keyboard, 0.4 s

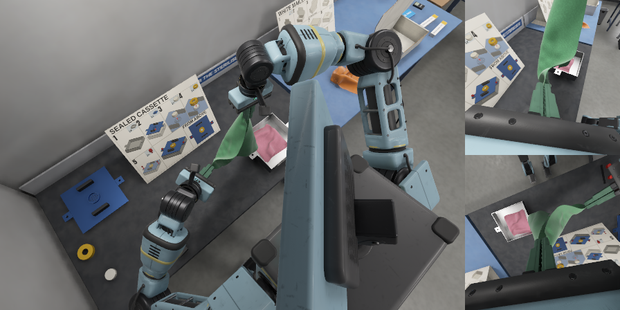R 58 641 433, 0 100 0, -83 0 -56, 2. L -63 805 323, 35 57 75, 84 16 -52, 2. Base. Camera 1089, 2 91 42, 100 -2 0

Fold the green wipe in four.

R> d29 f30 s6 q30 x2 L> a3 r25 s32 k15 e4 j10
